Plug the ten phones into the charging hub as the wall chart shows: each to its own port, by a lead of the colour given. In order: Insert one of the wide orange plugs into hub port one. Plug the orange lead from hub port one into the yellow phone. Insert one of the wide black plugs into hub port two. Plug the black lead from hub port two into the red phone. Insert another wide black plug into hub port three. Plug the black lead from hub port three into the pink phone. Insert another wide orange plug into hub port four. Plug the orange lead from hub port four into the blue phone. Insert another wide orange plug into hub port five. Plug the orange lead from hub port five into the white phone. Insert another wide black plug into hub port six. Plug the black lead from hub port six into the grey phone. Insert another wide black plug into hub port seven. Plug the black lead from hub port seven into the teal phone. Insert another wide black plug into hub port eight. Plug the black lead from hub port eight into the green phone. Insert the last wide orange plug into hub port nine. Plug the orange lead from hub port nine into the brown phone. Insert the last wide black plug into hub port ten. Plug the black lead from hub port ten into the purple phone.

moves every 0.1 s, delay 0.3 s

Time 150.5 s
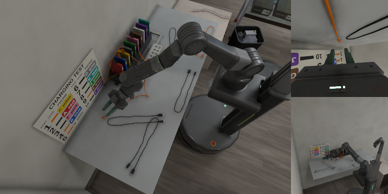C563 R444736345432550447562500421031e547636386

R496510496
R498507497
R500504499
R500501500
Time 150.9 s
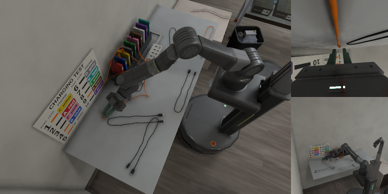C563 R442741343435550442566499425020e544642386

hold
R501499500
R502499500500500501479
hold
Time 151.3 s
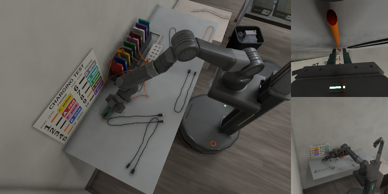C563 R441744342435550443566500425020e542644385

hold
hold
hold
hold
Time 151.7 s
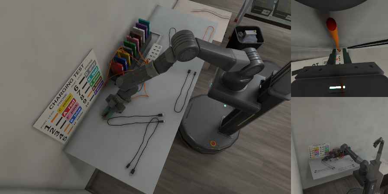C563 R441744342435549443566500425020e542644385

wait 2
R502492502
R504483503
R512473504503500497500
R521467505506500493500
R536473503510500488500
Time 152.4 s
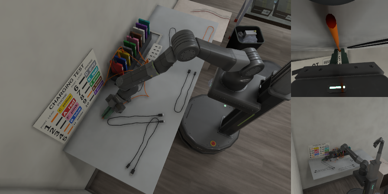C563 R441743342435549443566500425009e543643385

R548484502514500485500
R552489501516500483500
R553491502517500482500
R557491504519500479500
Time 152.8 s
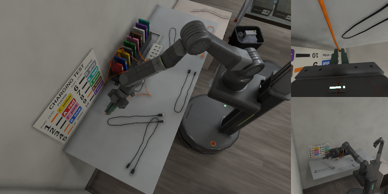C563 R450732344441560447566499425009e552629383

R560488509521501477500
R560484518522501477500
R558482527521500478500
R551479537518500481500
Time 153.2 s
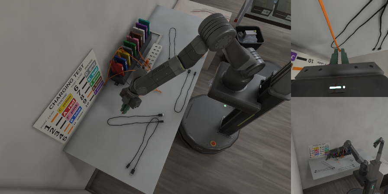C563 R474728344462585464567499426009e566616375

R543477546515500484500
R535476552509499490500
R530476555503497496500
R528475557501492499500
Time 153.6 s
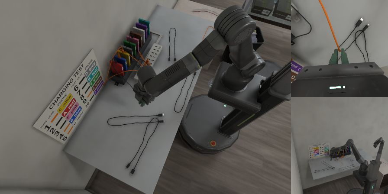C563 R498720355491599492566500425009e577607375

R527475558501488500500
R526475557501484500500
R526475557500482499500
R526475558500480499500
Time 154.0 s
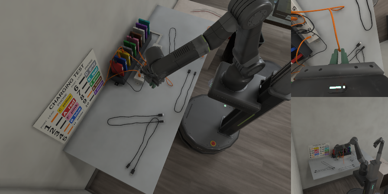C563 R512709378499600499571500429009e588598386

R525476558501478500500
R520477559503477499500
R513479561506477498500
R501482563510477498500
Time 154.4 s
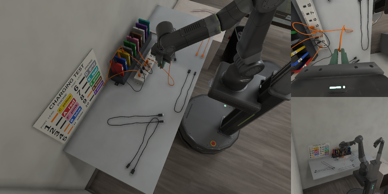C563 R523699403500600499587500450009e601591397

R490486563513476498500
R477492560515477499500
R467496557516478500500
R461498554517479502500
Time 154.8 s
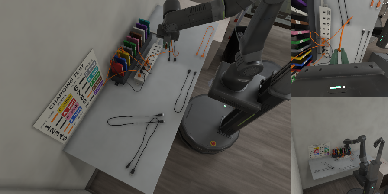C563 R528689429500600507599501483009e608589404

R459500551517480504500
R461507544515482504500
R464514536513484504500
R469518524510488504500
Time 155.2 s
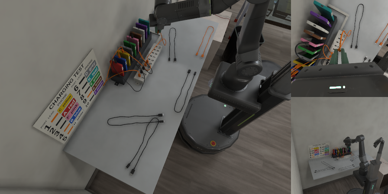C563 R516687454495596528599500516009e597593409

R473519515506493503500
R476514511503496502500
R480508510
R486503507
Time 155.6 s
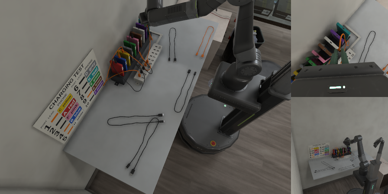C563 R500693470483589543592500538009e586599413

R491502503
R497500501
R500499500
hold
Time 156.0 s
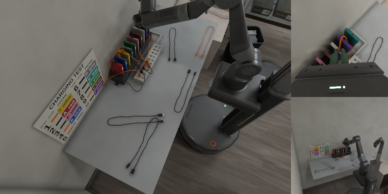C563 R491697475480587545591500541009e578604416

hold
hold
hold
R501500500
hold
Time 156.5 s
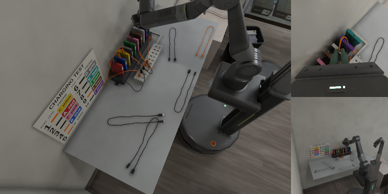C563 R490697475480587545591500542009e577604416

hold
R501499499
hold
hold
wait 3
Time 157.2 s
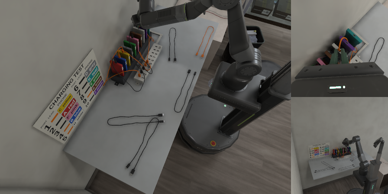C563 R490697475480587545591500542009e577604416

hold
R501501500500499501500
R501502500500498501500
R501501500501497500500
R501500500501497500500
R501500499
hold
R501501500
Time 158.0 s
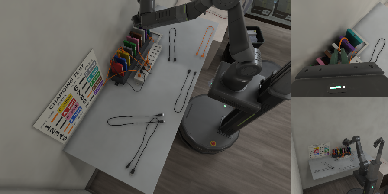C563 R490698475478587545590500544009e577604416

R501502500
R501503500
R501504500
R501506500
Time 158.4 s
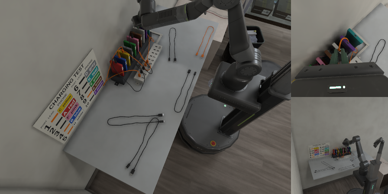C563 R490699475477587545589500545009e577604416

R501508500
R501509500
R501511500
hold
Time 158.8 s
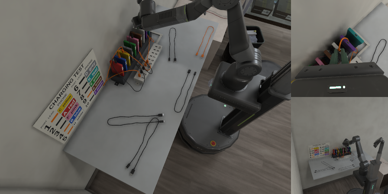C563 R489700475477586545589500545009e576605416

R501506500
R501502500
R501499500
R501498500
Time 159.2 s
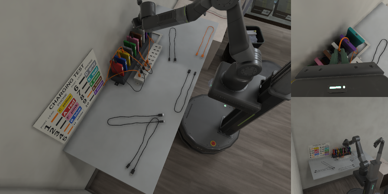C563 R489702475477586546589500545009e576605417

hold
hold
hold
hold
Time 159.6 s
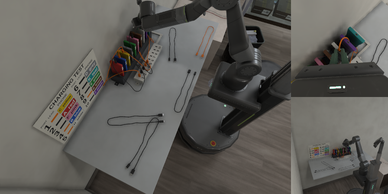C563 R489702475477587545589500545009e576605417

R501497500
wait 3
R502498500500500500510
R502498500500500500509
R501499500
hold
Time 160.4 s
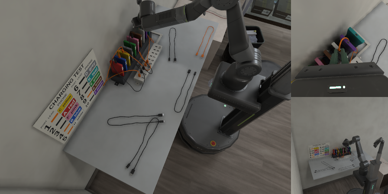C563 R489701475477587544589500545009e576605417

hold
hold
R502495498
R504489495
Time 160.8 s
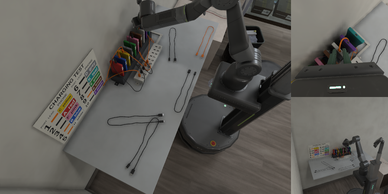C563 R489701475477587544589500545018e576605417

R506478490
R509467485499500500500
R511459481497501499500
R511457480495500497500
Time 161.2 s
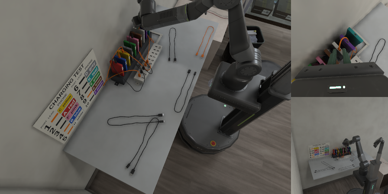C563 R490698473478587545589500545018e577604416

R510462473493501496514
R508469462491502495500
R505479450490503495500
R502490441489505495500
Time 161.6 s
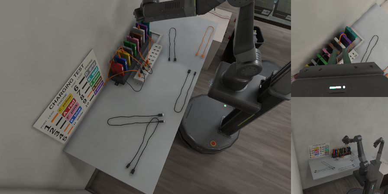C563 R494680465480589540589500545018e586598412

R500498437488507495500
R499501436487508494500
R500501436486508494500
R500500436486509495500
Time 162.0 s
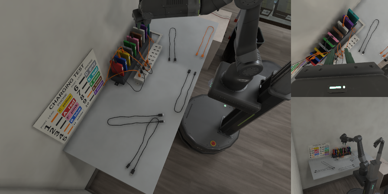C563 R495673442488596527592501539032e590596406

R500500436485510496500
R500502436484510496500
R500504437483510496500
R499506437483510497500
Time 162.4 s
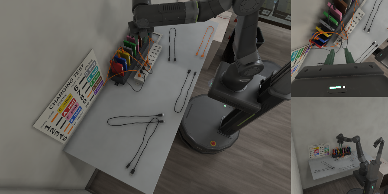C563 R494673414497600508596500527032e587597399

R500509437483511497500
R500512438482511498500
R500515439482511499500
R500518439483512500500
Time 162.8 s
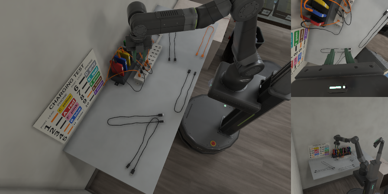C563 R493675386501599484599500512032e584599394

R500521440483512501500
R500524441483512501500
R500527443483511502500
R500529445484511503500
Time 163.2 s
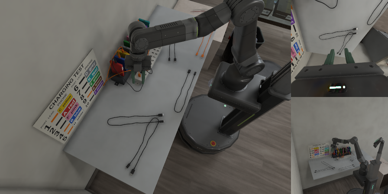C563 R492682359498592460600500495032e583600389

R500531446484511503500
R500532445485511504500
R500533446486511504500
R500532446487510504500
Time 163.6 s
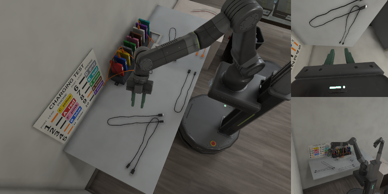C563 R491694333487579440598500478032e581602383

R499532447488509504500
R500533447489508505500
R500533446490508505500
R500533446491507504500
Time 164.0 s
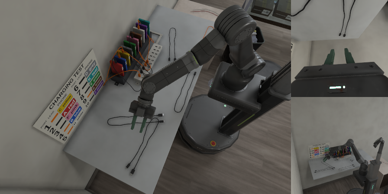C563 R490708309473565429593500464032e576608374

R499532452493506503500
R497531463496504502500
R496526475
R496521486
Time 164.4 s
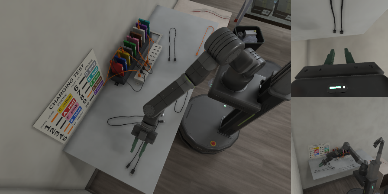C563 R490723285461552424589500455032e569619362

R497514493
R499509496
R500504498
hold
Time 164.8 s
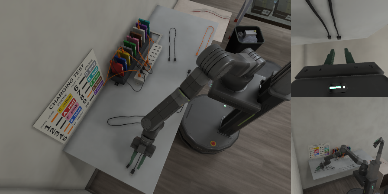C563 R487733275459550424588500452032e564630353

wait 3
R501500501
hold
R501500501
hold
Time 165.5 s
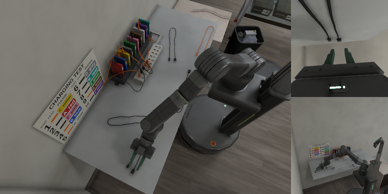C563 R487735274459550424588500452032e562633352

R501499501
hold
R501501500500500500493
R500505498500499500500
R499509496499498500500
R499512495499498500500
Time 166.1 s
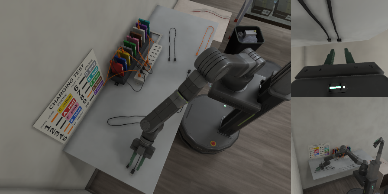C563 R487735274459550424588500452032e562633352

R499513495500498500500
R499511494
R499508495
R499505497
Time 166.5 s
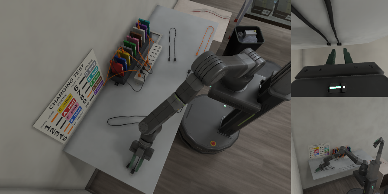C563 R486740272461550423589500454025e560637351

R500503499
hold
hold
hold
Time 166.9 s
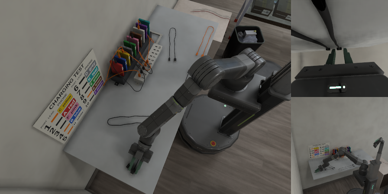C563 R485744270461550423589500455025e559641349

R501498501500500501475
hold
R501499501500500500500
hold
R501499500
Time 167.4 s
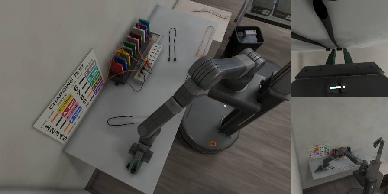C563 R485744270461550423589500455025e558641349

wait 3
R502492502
R502483505500499500500
R504472511501496499500
R507464518504491498500
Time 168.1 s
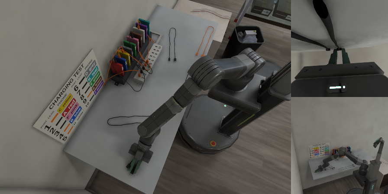C563 R485744270461550423589500455014e558641349

R511464534507485498500
R514468550510480498500
R515472557512476498500
R515473558514473498500
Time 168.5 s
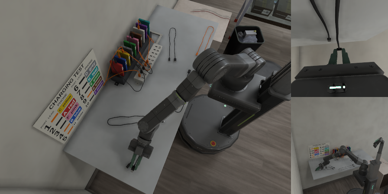C563 R487733275467552421592500461014e562632353

R516473559515470499500
R516472559516468501500
R516474559517467504500
R516475560517465506500
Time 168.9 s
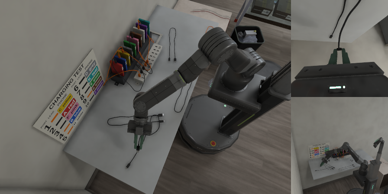C563 R493720298496566425600501495014e565621366

R517477560516464508500
R517480561515463510500
R517485561514463513500
R516489561513463515500
